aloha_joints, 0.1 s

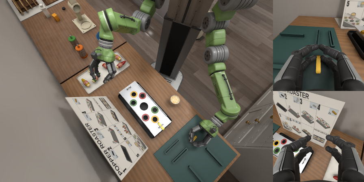R joints 5 -25 87 71 42 -111 119, 592 -209 1117, 67 6 -74, 9 -100 0, 40, tips 18 -27 146, 18 28 146, -18 28 147, -18 -28 146. L joints 34 -14 60 39 79 -67 32, 629 348 897, 83 -32 -45, -35 -94 0, 0, tips 18 7 146, 18 -7 145, -18 -12 147, -18 13 147. Torso joints 737. Base. Camera 769 95 1674, -32 -20 -93, -46 89 -3
[0.596, -0.239, 1.053, 0.681, 1.377, -1.165, 0.550, 0.00, 0.018, 0.007, 0.146, 0.018, -0.007, 0.145, -0.018, -0.012, 0.147, -0.018, 0.013, 0.147, 0.079, -0.433, 1.515, 1.237, 0.741, -1.937, 2.079, 0.31, 0.018, -0.027, 0.146, 0.018, 0.028, 0.146, -0.018, 0.028, 0.147, -0.018, -0.028, 0.146, 0.737, 0.000, 0.000, 0.000]

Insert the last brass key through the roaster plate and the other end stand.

[0.591, -0.291, 1.135, 0.722, 1.360, -1.213, 0.627, 0.00, 0.018, 0.005, 0.145, 0.018, -0.005, 0.145, -0.018, -0.005, 0.144, -0.018, 0.007, 0.144, 0.080, -0.435, 1.516, 1.239, 0.742, -1.938, 2.079, 0.32, 0.018, -0.028, 0.146, 0.018, 0.028, 0.147, -0.018, 0.028, 0.147, -0.018, -0.028, 0.147, 0.737, 0.000, 0.000, 0.000]
